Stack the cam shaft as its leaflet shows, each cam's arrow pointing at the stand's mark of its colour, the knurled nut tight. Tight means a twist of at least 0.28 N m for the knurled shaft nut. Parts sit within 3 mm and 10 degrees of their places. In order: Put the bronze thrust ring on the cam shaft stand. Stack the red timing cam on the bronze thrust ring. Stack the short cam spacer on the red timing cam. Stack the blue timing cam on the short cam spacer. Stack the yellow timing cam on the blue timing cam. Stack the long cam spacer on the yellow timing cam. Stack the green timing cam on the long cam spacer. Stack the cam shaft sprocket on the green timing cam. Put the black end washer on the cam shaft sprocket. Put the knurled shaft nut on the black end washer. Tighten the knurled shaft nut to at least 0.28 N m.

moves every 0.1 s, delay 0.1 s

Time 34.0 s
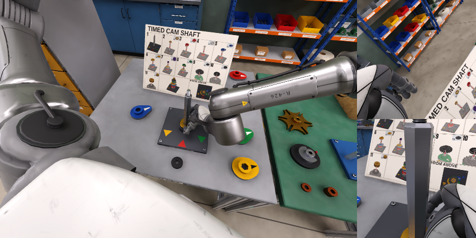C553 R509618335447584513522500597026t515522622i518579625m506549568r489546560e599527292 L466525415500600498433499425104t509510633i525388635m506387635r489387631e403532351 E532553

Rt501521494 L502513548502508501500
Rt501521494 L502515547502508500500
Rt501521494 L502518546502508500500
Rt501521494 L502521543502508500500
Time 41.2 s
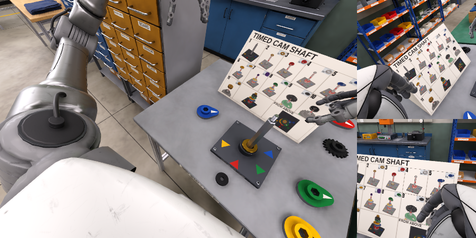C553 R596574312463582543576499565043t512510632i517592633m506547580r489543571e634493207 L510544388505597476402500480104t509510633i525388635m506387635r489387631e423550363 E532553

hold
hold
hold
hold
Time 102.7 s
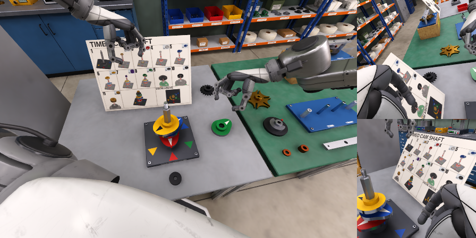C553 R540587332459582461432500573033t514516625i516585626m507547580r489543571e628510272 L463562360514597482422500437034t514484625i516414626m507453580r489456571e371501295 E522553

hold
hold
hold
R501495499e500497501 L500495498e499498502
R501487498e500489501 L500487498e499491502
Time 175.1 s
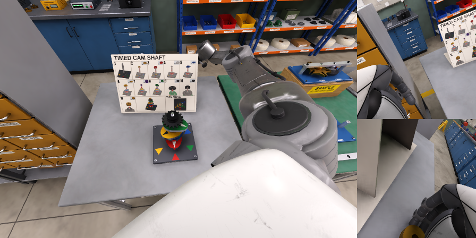C553 R516649445501600500401501511034t514525634i525575635m506575635r489544567e559573366 L372562266522597503515500401034t514484625i516414626m507453580r489456571e381501154 E463553

Rt503530491m500485495r500501497
R501494498t502530491r500501497
R501485498t502530491r500501497
R501471500t502530491e508476504
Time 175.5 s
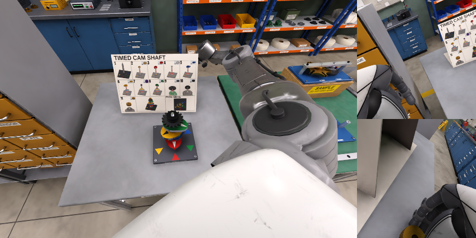C553 R516649445501600500401501511034t514525634i525575635m506575635r489545563e560572366 L372562266523597503515500401034t514484625i516414626m507453580r489456571e381501154 E463553

R503456501t502530491r500501499
R505447502t502530491r500501499
R505443503500500501500t502530491
R504442503t502530491
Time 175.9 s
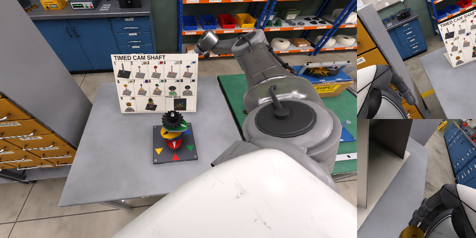C553 R517634446501600501401501511034t514525634i525575635m506575635r489546561e565559367 L372562266522597503515500401034t514484625i516414626m507453580r489456571e381501154 E463553

R503442501499499501500t502530491
R501442499t502530491
R500442498t502530491
R500442498500499500500t502530491
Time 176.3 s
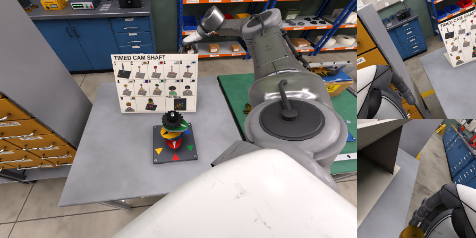C553 R518610447500600500401500510033t514525634i525575635m506575635r489546560e569546367 L372562266522597503515499401034t514484625i516414626m507453580r489456571e381501154 E463553

R500442498t502530491
R498442495500498500500t502530491
R496444491499496500500t502530491
R490449482499492500500t502530491
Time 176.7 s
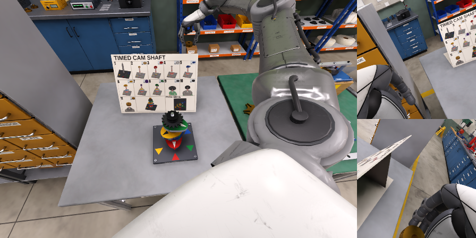C553 R518586446500600501400500508033t514525634i525575635m506575635r489546560e569534366 L372562266522597503515499401034t514484625i516414626m507453580r489456571e381501154 E463553

R483457470500488500500t502530491
R477469460500485500500t502530491e507475493
R475481454499483500500t502530491
R472491451499481500500t502530491
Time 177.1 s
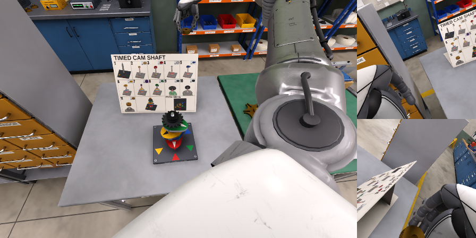C553 R512569436500600501400500493033t514525634i525575635m506575635r489546560e571524363 L372562266523597503515499401034t514484625i516414626m507453580r489456571e381501154 E463553

R471497450499480500500t502530491
R471499450499480500500t502530491
R471499450499481501500t502530491
R471499449499481501500t502530491
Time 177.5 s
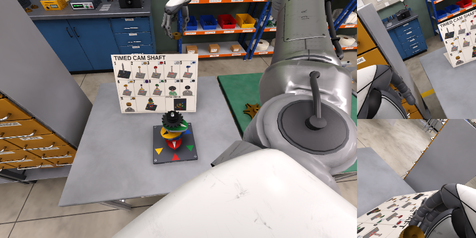C553 R499567416501600501406501466033t514525634i525575635m506575635r489546560e574520361 L372562266523597503515499401034t514484625i516414626m507453580r489456571e381501154 E463553

R471500449499481500500t502530491
R471501450499480500500t502530491e486496503
R471502451499480501500t502530491e484496504
R472503451499481501500t502530491
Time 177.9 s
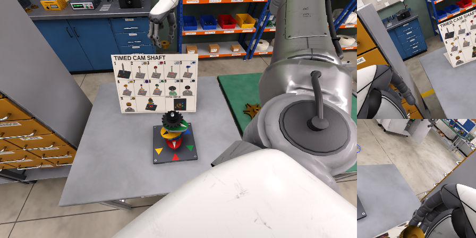C553 R487567396500600501419501442033t514525634i525575635m506575635r489546560e572518361 L372562266522597503515499401034t514484625i516414626m507453580r489456571e381501154 E463553

R473505451499481500500t501530491
R473506452499480500500t501530491
R473507453499480500500t501530491
R474508454499481501500t501530491
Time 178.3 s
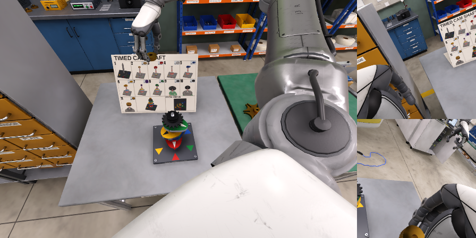C553 R475569377500600501438501422033t514525634i525575635m506575635r489546560e565517364 L372562266523597503515500401034t514484625i516414626m507453580r489456571e381501154 E463553

R474508454499481501500t501530491
R475508454500481500500t501530491e465501505
R475508453500481500500t501530491e462499503
R475507454500481500500t501530491
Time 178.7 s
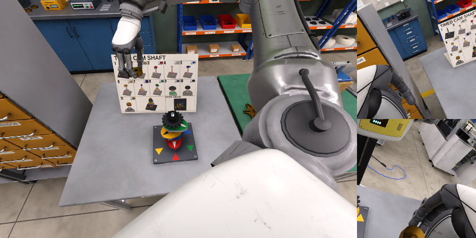C553 R465573360500600500459500409033t514525634i525575635m506575635r489546560e552518366 L372562266522597503515500401034t514484625i516414626m507453580r489456571e381501154 E463553

R476508454499481500500t501530491
R476508455499481501500t501530491
R476508455500482501500t501530491
R475507455500482501500t501530491
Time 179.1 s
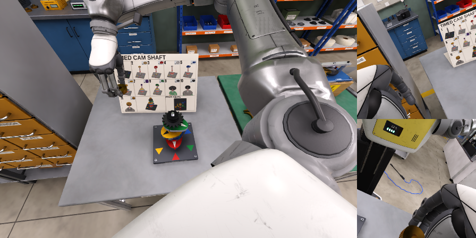C553 R452577339500600500489500401033t514525634i525575635m506575635r489546560e535518367 L372562266522597503515500401034t514484625i516414626m507453580r489456571e382501154 E463553

R475507454500481500500t501530491
R476508455499481500500t501530491
R476508455499481500500t501530491
R476508455500482501500t501530491
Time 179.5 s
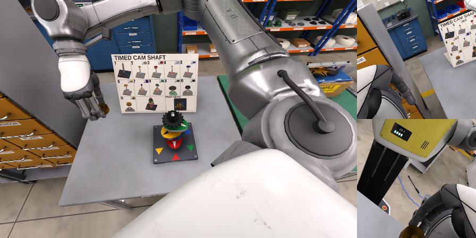C553 R441580321500600500517500401033t514525634i525575635m506575635r489546560e514520364 L372562266522597503515500401034t514484625i516414626m507453580r489456571e382501154 E463553

R477508456500482501500t501530491e450503477
R480506462500484501500t501530491
R486504471500488501500t501530491
R492502482500493501500t501530491
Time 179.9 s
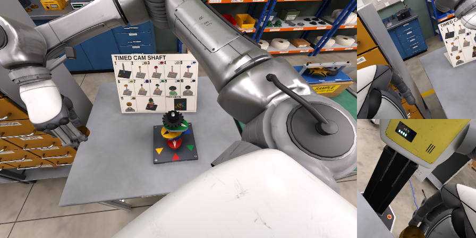C553 R430584303500600500542500409033t514525634i525575635m506575635r489546560e494522356 L372562266523597503515500401034t514484625i516414626m507453580r489456571e382501154 E463553

R498500493t501530491
Rt501530491
Rt501530491
Rt501530491
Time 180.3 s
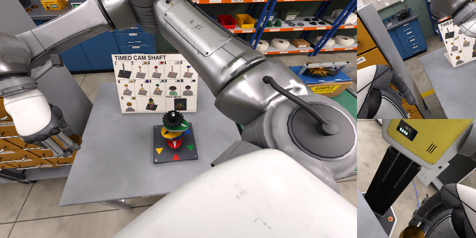C553 R428585299500600500548500412033t514525634i525575635m506575635r489546560e489523353 L372562266523597503515500401034t514484625i516414626m507453580r489456571e382501154 E463553

Rt501530491
Rt501530491
R502499501t500530491
Rt500530491
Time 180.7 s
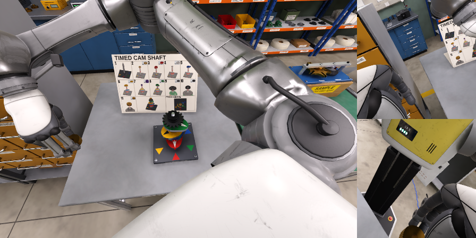C553 R428585299499600500547500412033t514525634i525575635m506575635r489546560e489523353 L372562266523597503515500401034t514484625i516414626m507453580r489456571e382501154 E463553

Rt500530491
R502499500t500530491
Rt500530491
Rt500530491
Rt500530491 B500500493
Rt500530491 B500500482
